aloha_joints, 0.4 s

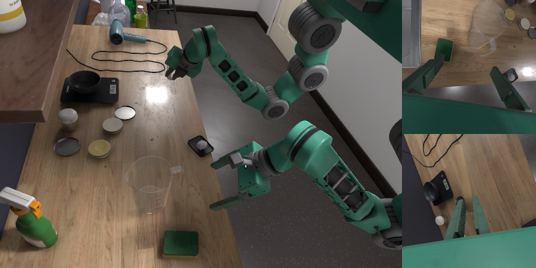R joints 1 -20 34 119 96 141 33, 397 -356 186, 31 -47 -83, -90 14 -42, 16. L joints -19 -52 48 132 142 115 -30, 335 116 198, 54 -20 -82, -23 -97 8, 104. Torso joints 544. Base. Camera 529 439 749, -25 -65 -72, -97 19 16
[-0.340, -0.903, 0.832, 2.311, 2.485, 2.000, -0.527, 1.00, 0.021, -0.351, 0.601, 2.070, 1.682, 2.453, 0.579, 0.16, 0.544, 0.000, 0.000, 0.000]

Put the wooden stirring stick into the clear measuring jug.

[-0.340, -0.874, 0.779, 2.331, 2.489, 1.993, -0.523, 1.00, -0.060, -0.313, 0.834, 2.010, 1.551, 2.719, 0.614, 0.01, 0.550, 0.000, 0.000, 0.000]
